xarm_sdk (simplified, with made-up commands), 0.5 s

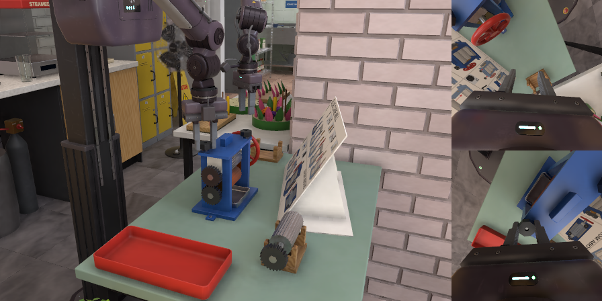R 385 -66 197, 0 0 -100, 69 72 0, 32. L 360 243 222, 0 0 -100, -83 56 0, 47. Base. Camera 908 -932 552, -44 83 -35, 88 47 0
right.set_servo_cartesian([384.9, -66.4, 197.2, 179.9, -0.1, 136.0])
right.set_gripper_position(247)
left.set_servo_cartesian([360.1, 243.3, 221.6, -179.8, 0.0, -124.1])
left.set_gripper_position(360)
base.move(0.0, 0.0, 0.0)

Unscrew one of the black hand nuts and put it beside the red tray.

right.set_servo_cartesian([384.9, -69.2, 197.0, 180.0, -0.1, 133.5])
right.set_gripper_position(356)
left.set_servo_cartesian([360.0, 242.6, 221.8, -179.8, 0.0, -124.1])
base.move(-0.1, -0.1, 0.0)
